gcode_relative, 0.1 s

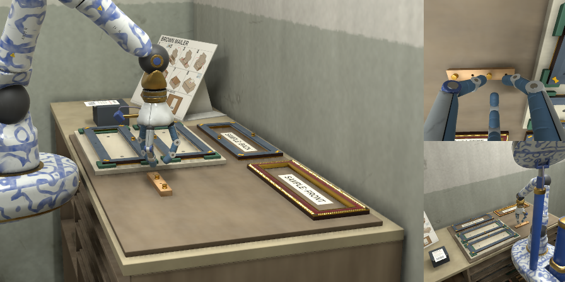R 408 -117 74, 0 1 -100, 51 86 1, 33, tips 0 -25 147, 21 12 146, -21 12 147. Base. Camera 43 -1785 554, 28 93 -25, 96 -29 0

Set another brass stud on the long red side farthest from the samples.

G91 G1 X-1.0 Y-1.3 Z-4.9
